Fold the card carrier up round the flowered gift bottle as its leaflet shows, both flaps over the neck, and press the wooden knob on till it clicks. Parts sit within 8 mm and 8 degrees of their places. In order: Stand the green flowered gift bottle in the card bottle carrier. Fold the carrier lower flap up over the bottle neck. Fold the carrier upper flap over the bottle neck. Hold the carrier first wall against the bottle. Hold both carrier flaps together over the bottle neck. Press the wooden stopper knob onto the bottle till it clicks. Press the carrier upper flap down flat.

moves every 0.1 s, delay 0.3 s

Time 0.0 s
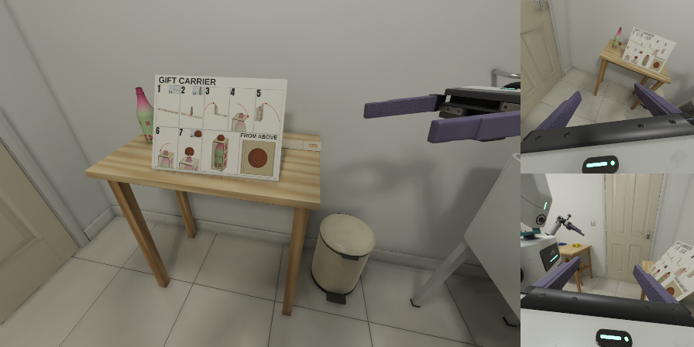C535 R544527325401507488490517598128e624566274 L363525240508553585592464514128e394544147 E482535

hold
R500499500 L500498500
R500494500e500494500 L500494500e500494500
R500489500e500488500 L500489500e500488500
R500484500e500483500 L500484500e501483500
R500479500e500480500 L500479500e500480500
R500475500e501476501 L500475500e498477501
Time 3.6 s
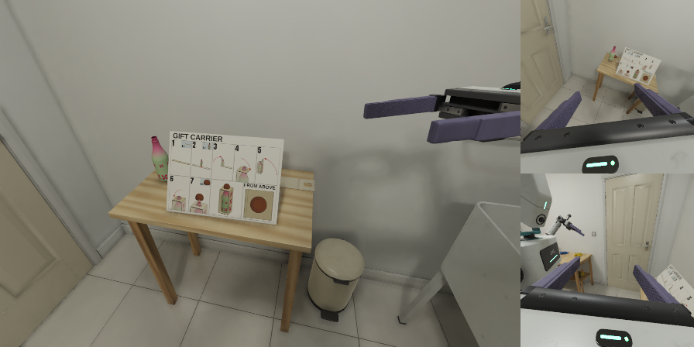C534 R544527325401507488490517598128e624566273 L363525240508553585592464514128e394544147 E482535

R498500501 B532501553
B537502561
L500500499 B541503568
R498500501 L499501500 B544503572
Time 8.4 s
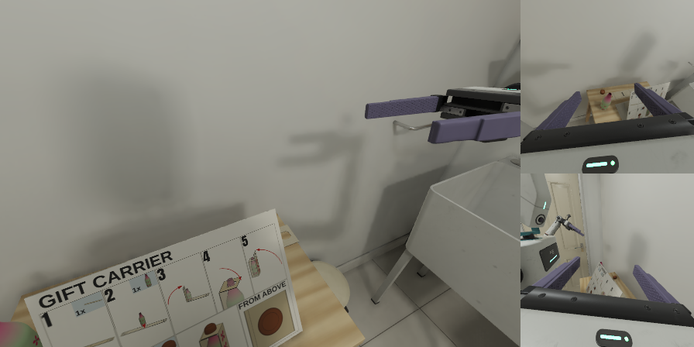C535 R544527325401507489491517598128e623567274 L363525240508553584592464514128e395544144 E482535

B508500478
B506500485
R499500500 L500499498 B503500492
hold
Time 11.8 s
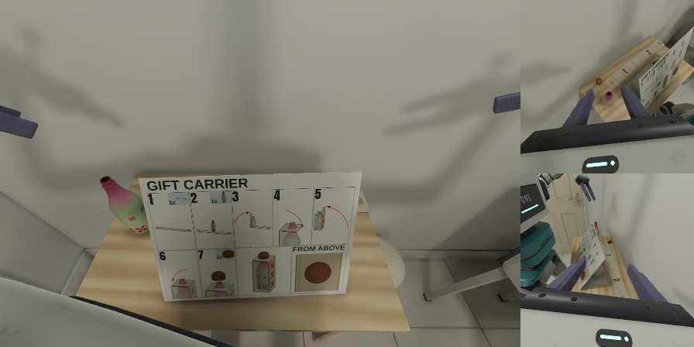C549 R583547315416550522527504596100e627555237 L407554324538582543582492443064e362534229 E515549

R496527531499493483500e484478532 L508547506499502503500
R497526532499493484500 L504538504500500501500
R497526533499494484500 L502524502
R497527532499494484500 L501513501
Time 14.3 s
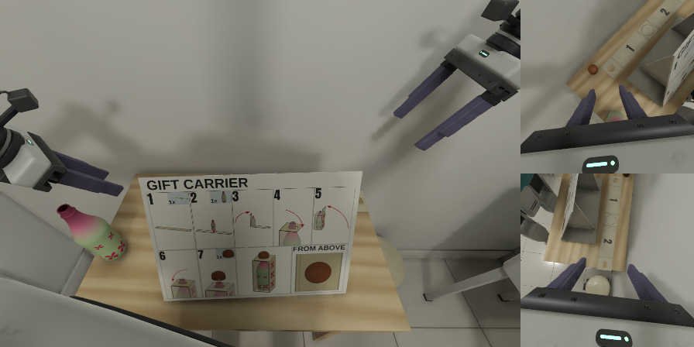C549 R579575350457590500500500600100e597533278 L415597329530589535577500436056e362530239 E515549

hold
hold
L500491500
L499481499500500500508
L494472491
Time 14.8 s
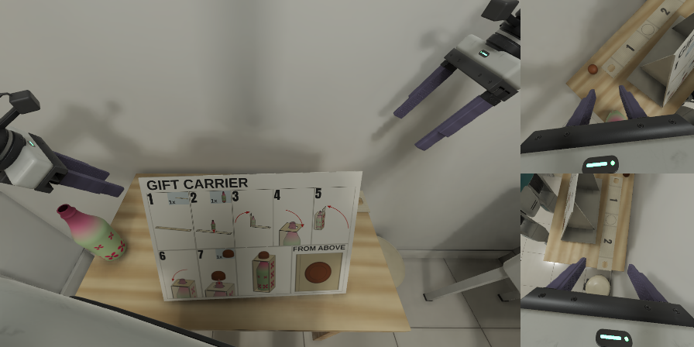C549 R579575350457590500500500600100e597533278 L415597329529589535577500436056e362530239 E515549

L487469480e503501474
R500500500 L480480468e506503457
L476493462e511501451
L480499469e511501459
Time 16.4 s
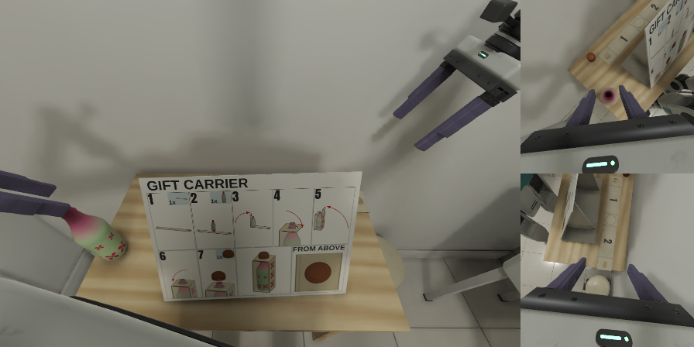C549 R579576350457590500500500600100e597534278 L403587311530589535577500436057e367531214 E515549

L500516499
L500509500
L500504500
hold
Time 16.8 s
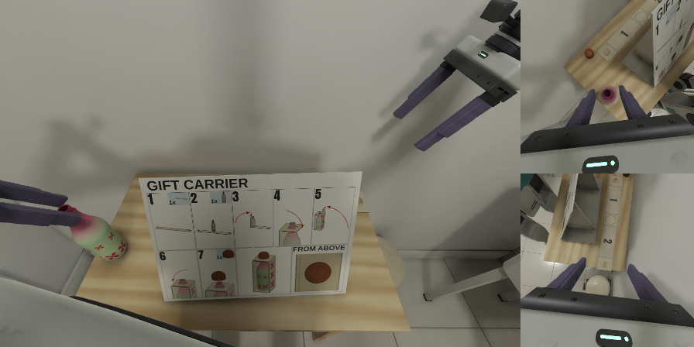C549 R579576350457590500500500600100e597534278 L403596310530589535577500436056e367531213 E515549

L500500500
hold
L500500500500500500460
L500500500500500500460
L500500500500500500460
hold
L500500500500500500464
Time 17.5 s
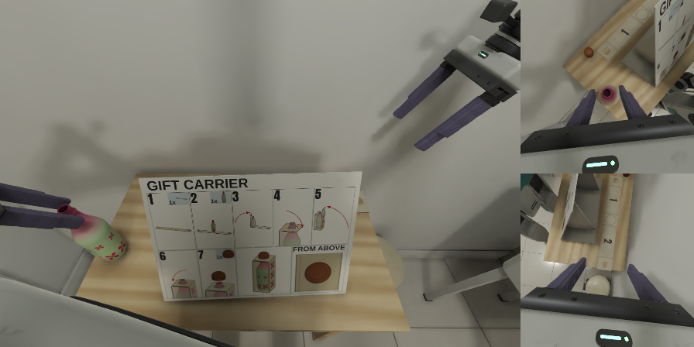C549 R579576350457590500500500600100e597534278 L403598311529589535577500436056e367530214 E515549

hold
R500501500500500499490 L500499500
R501506500 L500496500
R501512500500500498500 L501491501
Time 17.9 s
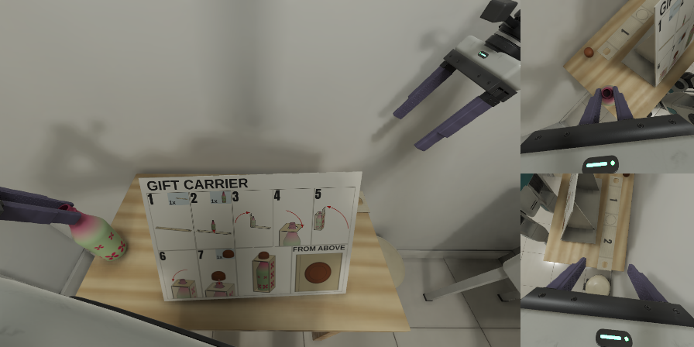C549 R579576350457590500500500600100e597534278 L403598311529589535577500436027e367530214 E515549

R502522500500500495500 L507486505500501500500
R502530500500500493500 L515484509500502500500e494503512
R502533500500500493500 L525489515501503500500e492503524
R502533500500500493500 L534495521501504500500e490501538
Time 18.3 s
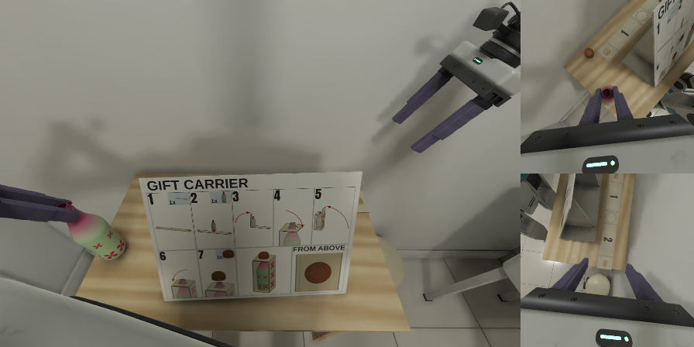C549 R579579350460592500500500600090e598535278 L403595311529589535577500436027e367530214 E515549

R502534500500500493500 L539499523500504500500e490501546
R502534500500500493500 L539499523500504500500e492504548
R502533500500500494500 L538499522501505499500
R502533500500500493500 L538499523501505499500
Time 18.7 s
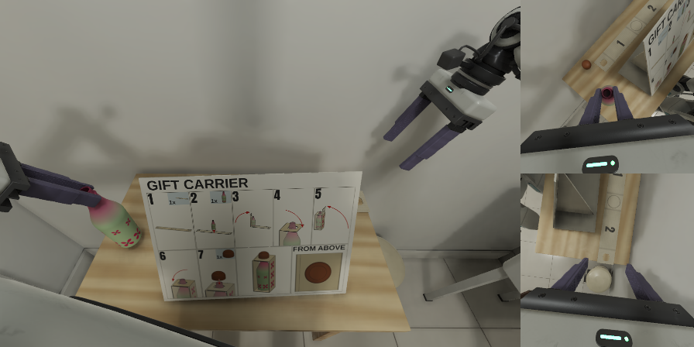C549 R580592350469595500500500600090e600542276 L413592317531589534574500433027e364531225 E515549

R502533500500500493500 L538500523500504499500
R502533501501500493500 L538499523500504500500
R503533500501500493500 L539499522501505500500
R503533500500500492500 L539498522501505500500
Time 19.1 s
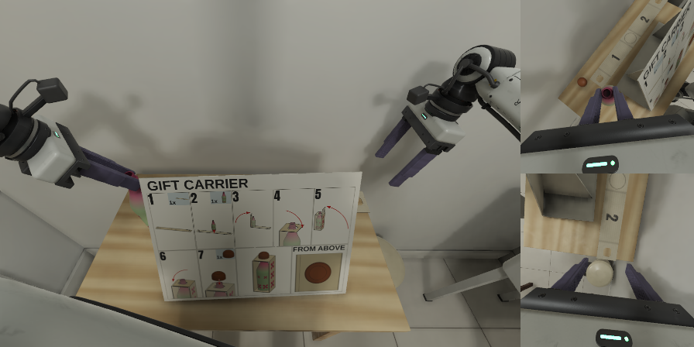C549 R581609350481598500500500600090e599548276 L433592329533589531569500427027e361532247 E515549

R502532500500500492500 L540499519500504499500
R502530500500500493500 L541499517500504499500
R502523500500500495500 L542499513501505500500
R502514500500500496500 L543499511501505500500
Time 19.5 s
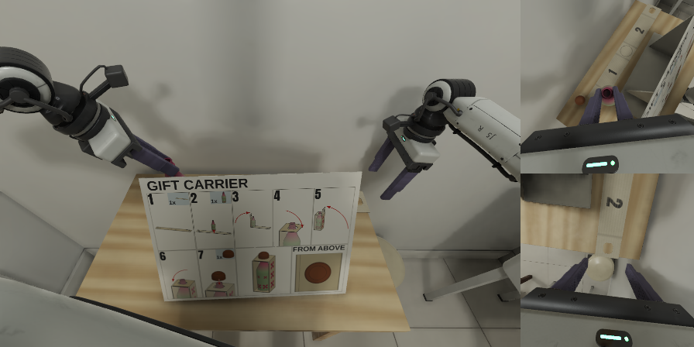C549 R582624350492600500500500600090e597554275 L450592338535589529563500423027e366535270 E515549

R500507499 L544499509500505499500
R500503500 L544499507500505499500
L544498507501505500500e530502531
L544498507501504500500e534499530
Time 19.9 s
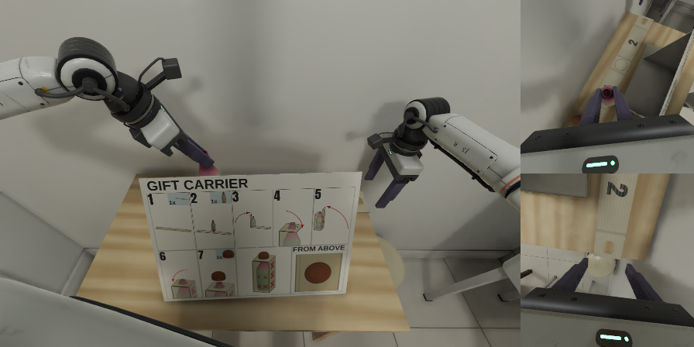C549 R582633350500600500500500600090e594557276 L469592344537589526558500418027e376538289 E515549

L544500507500504499500e535501527
L543502506500505499500e533502523
L539504506501504500500
L534505505501503500500
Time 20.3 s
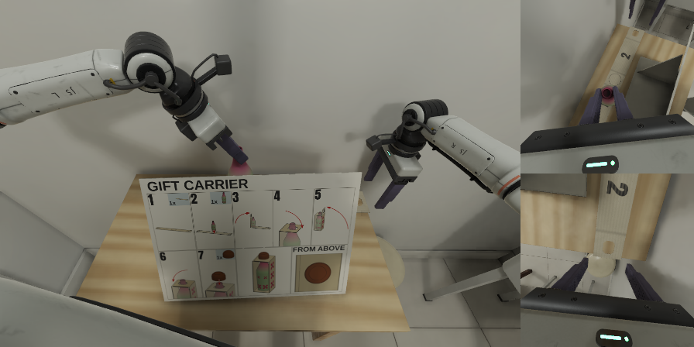C549 R582633350500600500500500600090e594558276 L489592348539589523552500414027e390540303 E515549

L523505503
L513503502500501499500
L506501501
L503500500
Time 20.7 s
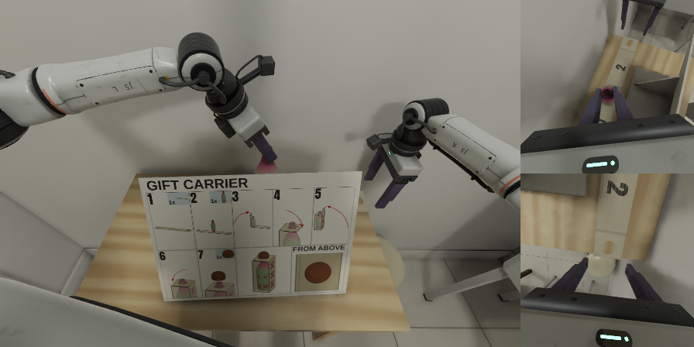C549 R582633350500600500500500600090e594557276 L505594350540589521547500412027e405540313 E515549

hold
hold
hold
L499501500
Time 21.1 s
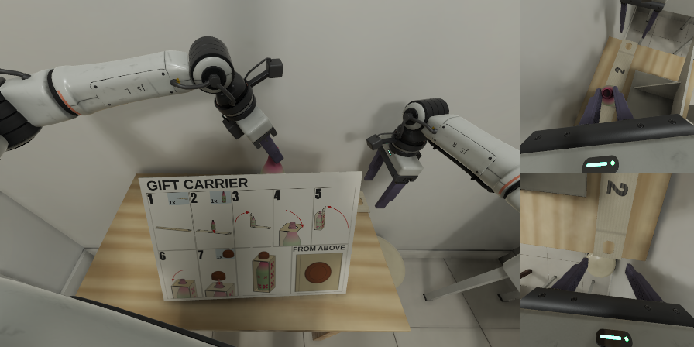C549 R582633350500600500500500600090e594557276 L507595351541589521546500411027e408541314 E515549

L500503499
L500504499
L500503499
L500502500
L500502500500500500533
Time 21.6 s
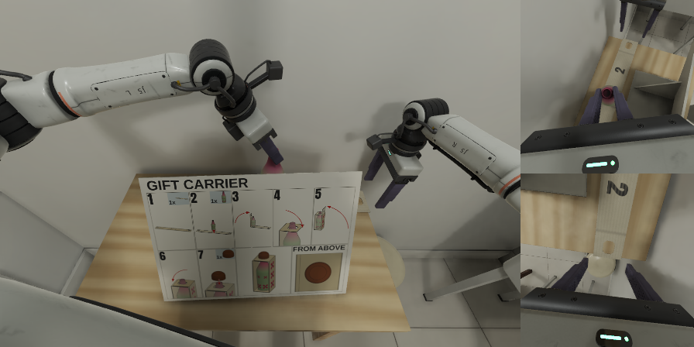C549 R582633350500600500500500600090e594557276 L507596350541589521546500411027e408541314 E515549

hold
L500501500
hold
hold
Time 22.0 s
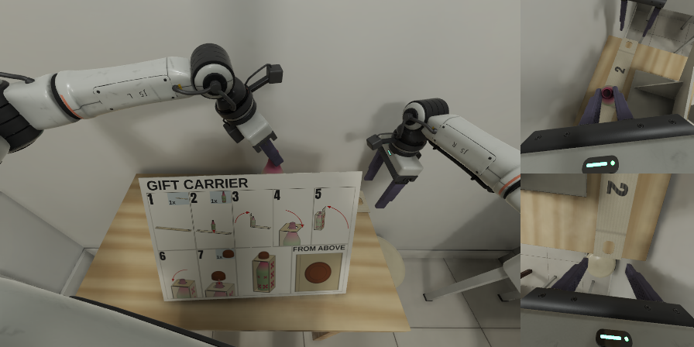C549 R582633350500600500500500600090e594557276 L507597350541589521546500411027e408542314 E515549

hold
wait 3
L496493498
L489485496500501500530
L475482495499503502500
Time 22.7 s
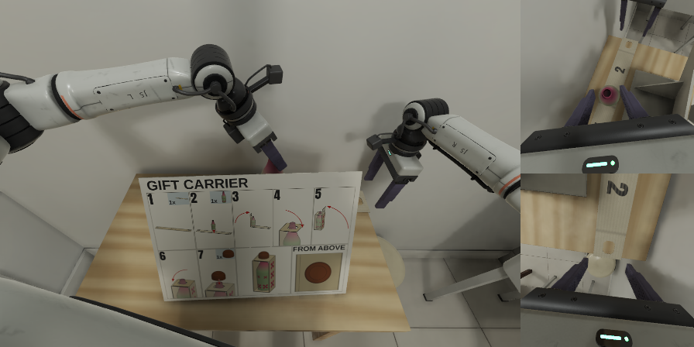C549 R582633350500600500500500600090e594557276 L508597350541589521546500411060e408542314 E515549

L462485495499506504500
L453493498498509505500
L448502501497511507500
L447509502497512508500
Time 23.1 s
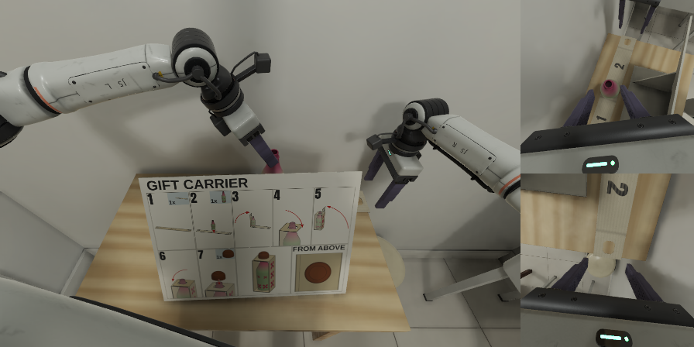C549 R582633350500600500500500600090e594557276 L502592349540589520545500411063e404540312 E515549

L447513502497511508500
L448517502498510508500
L450520502498509508500e484499486
L451524502498508508500
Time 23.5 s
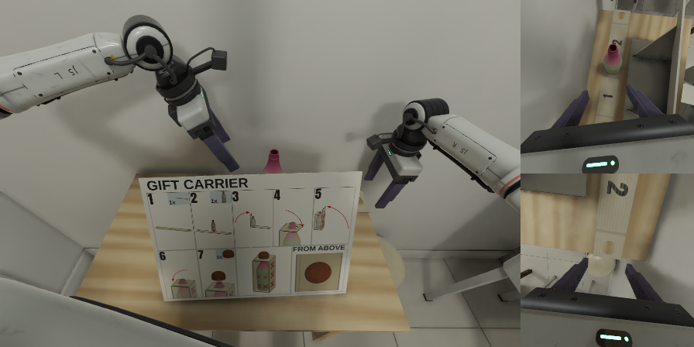C549 R582633350500600500500500600090e594557276 L477593349533594510528501404090e392539305 E515549

L453527502499507508500
L453529501499506508500
L454529501499506508500
L459533501499506508500
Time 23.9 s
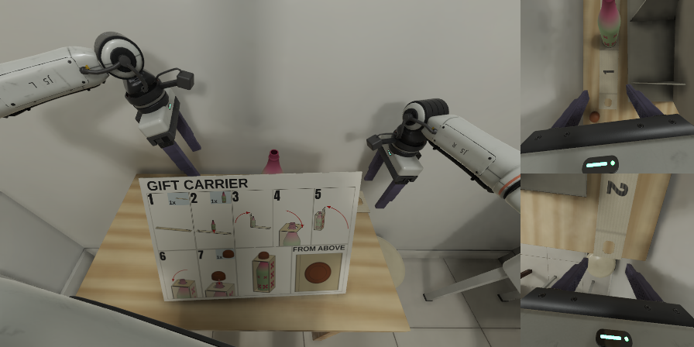C549 R582633350500600500500500600090e594557276 L457601350524597504516500401090e384539298 E515549

L466537501500505509500
L478539501500504509500
L490539501500504508500
L497530500500503506500
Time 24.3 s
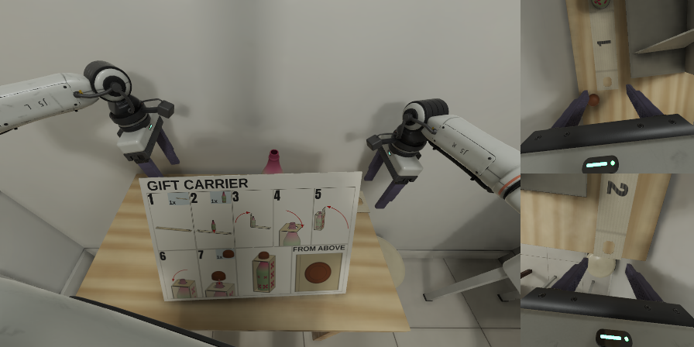C549 R582633350500600500500500600090e594558276 L436617350512599500506500400090e380542293 E515549

L499519500500501504500
L500509500
L500504500
hold
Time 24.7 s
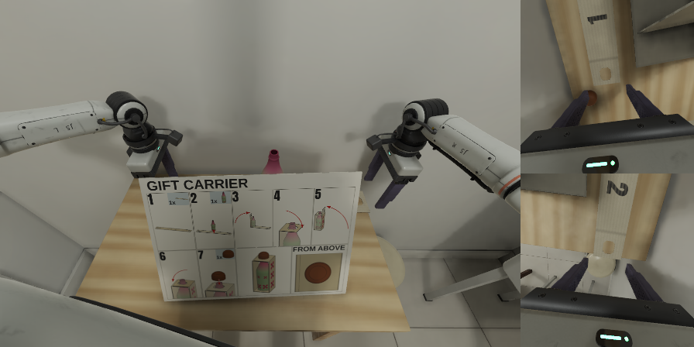C549 R582633350500600500500500600090e594557276 L431630350502600500500500400090e382546295 E515549

L500500500500501500500
hold
hold
L503505500
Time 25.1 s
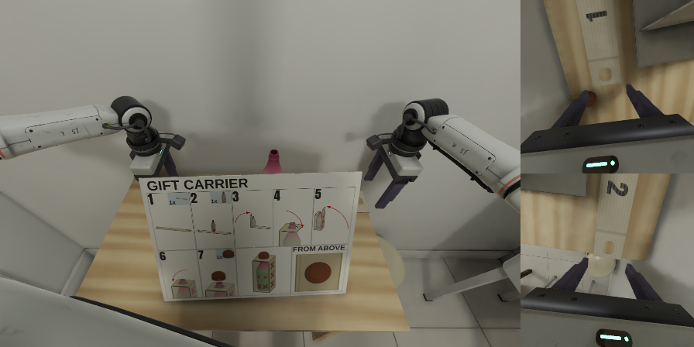C549 R582633350500600500500500600090e594557276 L431633350500600500500500400090e383547296 E515549

L506510500
L506516500500501500500e505502505
L505519500
L502515500
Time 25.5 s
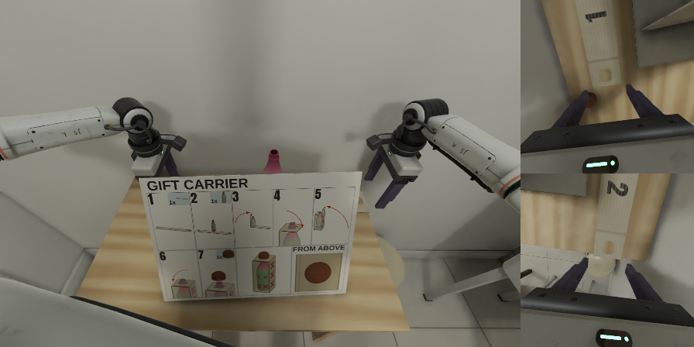C549 R582633350500600500500500600090e594557276 L432635350500600500500500400090e383547296 E515549

L499511499
L496506500
L494503500
L494502500
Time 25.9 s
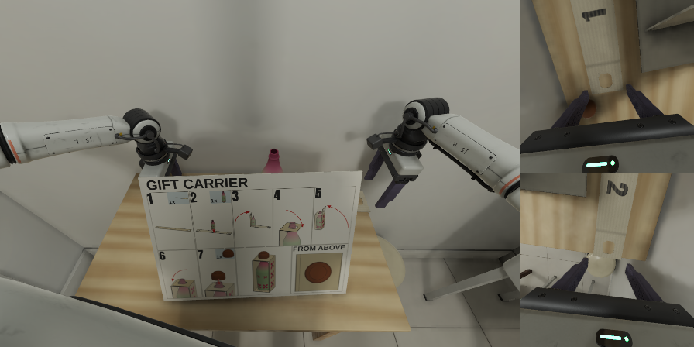C549 R582632350500600500500500600090e594557276 L433641350500600500499500400090e386549298 E515549

L495502500
L497503500
L499504500
L501504500
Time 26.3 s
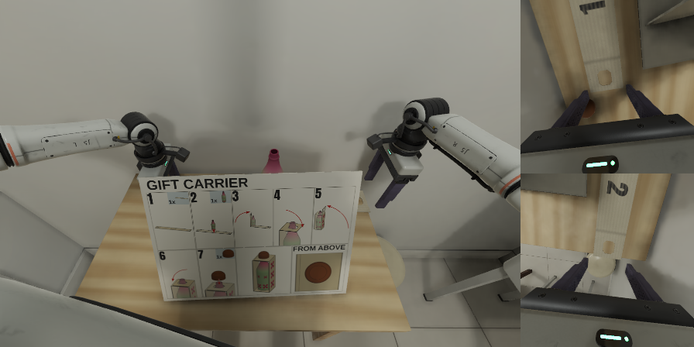C549 R582632350500600500500500600090e594557276 L432642350500600500499500400090e385549297 E515549

hold
L501502500500500500497
hold
hold
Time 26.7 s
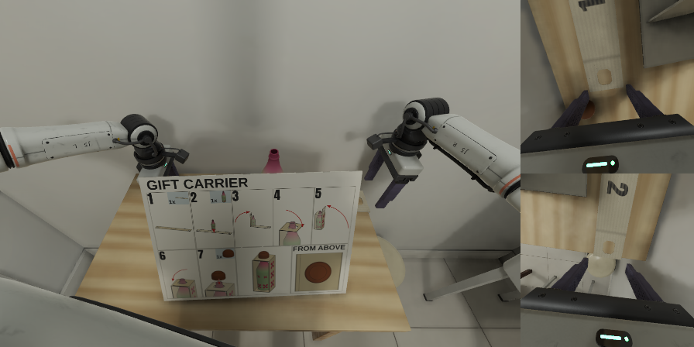C549 R582632350500600500500500600090e594557276 L431644350500600500499500400090e385550297 E515549

hold
R500500500 L500502500500500500497
hold
L500502500500500500497
hold
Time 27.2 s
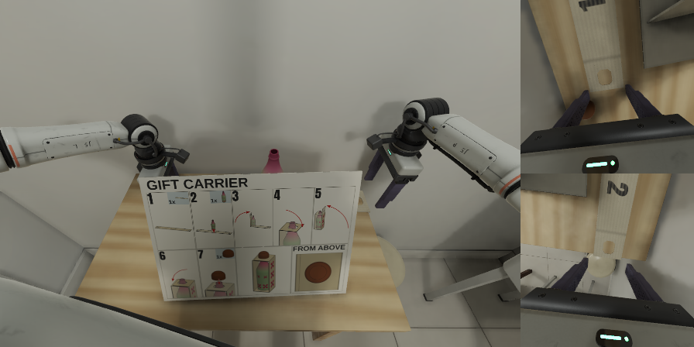C549 R582632350500600500500500600090e594557276 L431644350500600500499500400083e385549297 E515549

L500502500500500500497
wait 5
L500498500
L501492500
L502481500500500499500
L503472500500500498500
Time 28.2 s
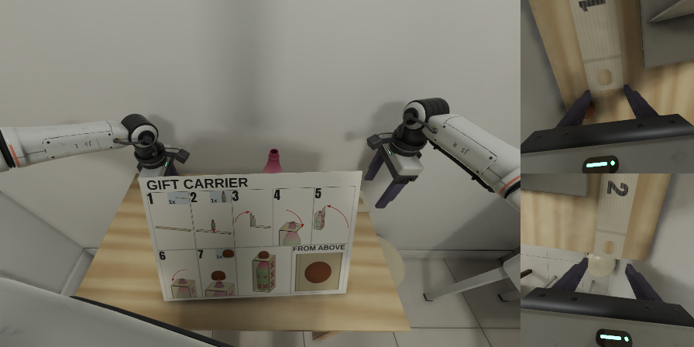C549 R582632350500600500500500600090e594557276 L431644350500600500499500400080e385550297 E515549

L505466500500500498500
L508462500500500498500
L511462500500500497500
L514463500
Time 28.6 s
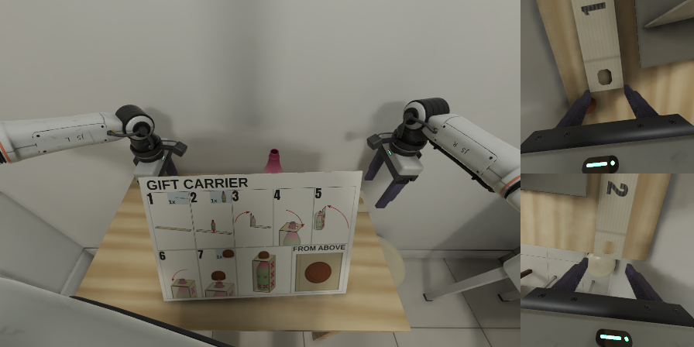C549 R582632350500600500500500600090e594557276 L431638350501600500499500400080e383547296 E515549

L517464499500500498500
L519465500500500497500
L521466500
L523468500500500498500
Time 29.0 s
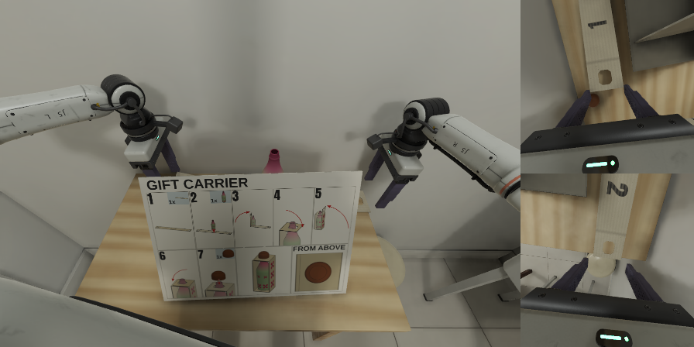C549 R582632350500600500500500600090e594557276 L435622350504600500499500400080e382543296 E515549

L526470500500500497500e511490511
L528472499e511489511
L530473499500500498500
L531476499499500497500
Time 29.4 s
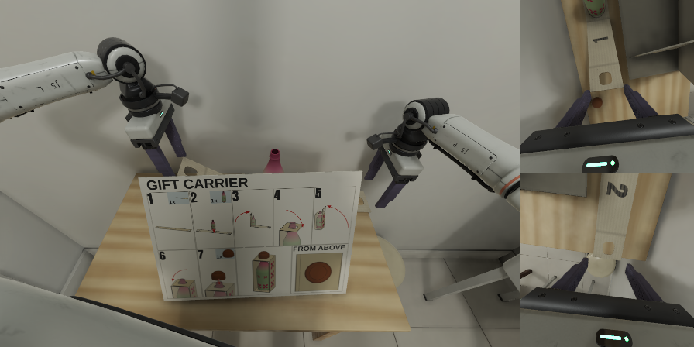C549 R582632350500600500500500600090e594557276 L445604350508600500499500400080e385539299 E515549

L531478500
L531481500500500498500
L527485500500500501500
L522490500500500506500
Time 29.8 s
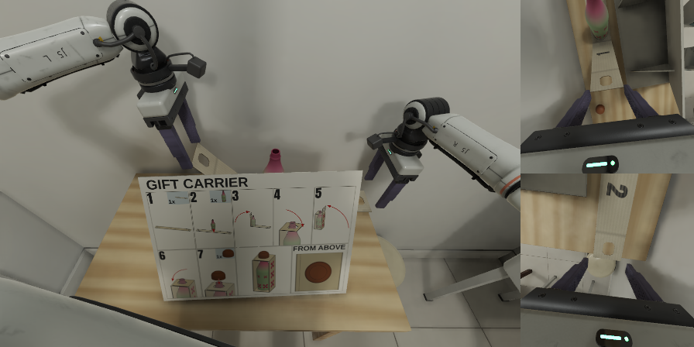C549 R582632350500600500500500600090e594557276 L456593350510599500499500400080e391535304 E515549

L515494500501500511500
L510498500501501515500
L510501500500501516500
L514502499500500512500e535486511
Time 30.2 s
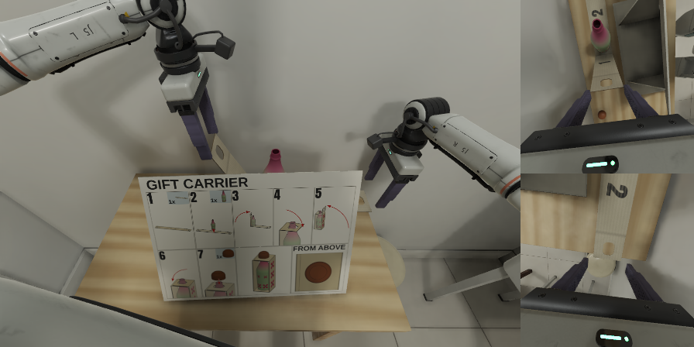C549 R582632350500600500500500600090e594557276 L470585350508600500499500400080e402532311 E515549

L518501499500500500500e513488503
L520499500500500487500e493498498
L519498500500500482500
L518498499500500482500
